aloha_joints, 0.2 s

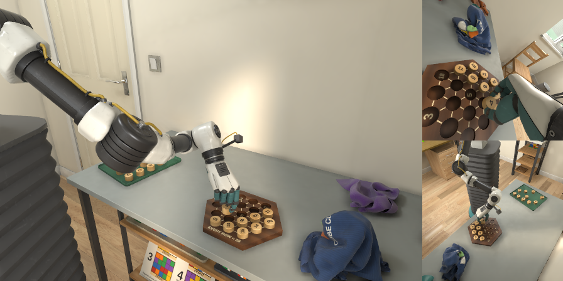R joints -14 51 83 28 -99 138, 197 -629 844, 0 0 -100, -78 -62 -1, 16, tips 14 25 124, 15 66 125, 6 45 63, -10 42 56, -22 41 51. Torso joints 446. Base. Camera -492 -715 1359, 90 18 -40, 19 -98 -1
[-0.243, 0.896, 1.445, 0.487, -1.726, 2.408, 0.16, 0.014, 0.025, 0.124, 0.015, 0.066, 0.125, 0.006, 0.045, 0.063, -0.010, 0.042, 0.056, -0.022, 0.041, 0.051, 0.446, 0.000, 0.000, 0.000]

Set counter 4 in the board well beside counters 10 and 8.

[-0.235, 0.893, 1.422, 0.487, -1.725, 2.416, 0.00, 0.015, 0.039, 0.121, 0.017, 0.052, 0.121, 0.006, 0.045, 0.063, -0.011, 0.042, 0.056, -0.021, 0.041, 0.051, 0.446, 0.000, 0.000, 0.000]
